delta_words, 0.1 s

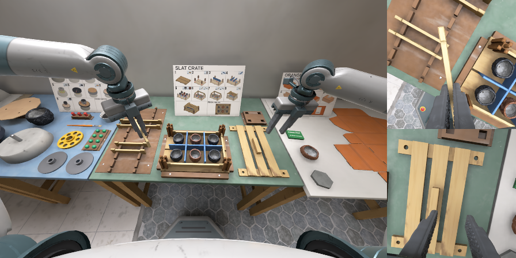R 370 444 378, 0 100 0, 100 0 -3, 50. L -201 392 319, 1 100 -1, 81 0 58, 7. Base. Head 0 49. Camera 582, 0 75 66, 100 0 0

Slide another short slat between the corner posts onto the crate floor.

R right 0 tipaway 0 L right 25 down 3 away 4 cw 12 close 7 B500500500
